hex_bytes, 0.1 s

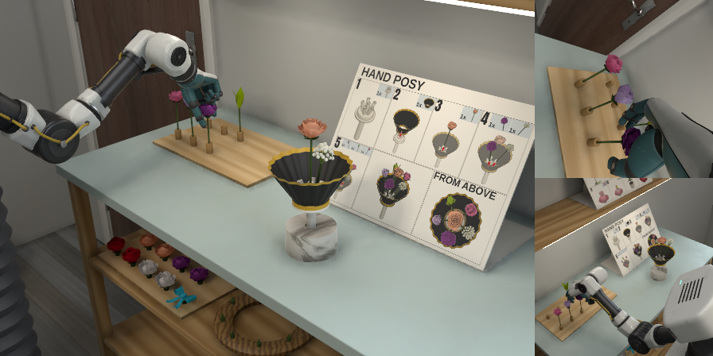R -175 599 1577, 29 96 -5, 18 0 98, 52, tips 15 13 124, 24 80 125, 6 80 125, -10 40 66, -21 39 60. Base. Camera 702, -2 44 90, 100 5 0

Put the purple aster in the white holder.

8008008008008008009137FF8288008007DF8008007E0800800800800800800800800800800
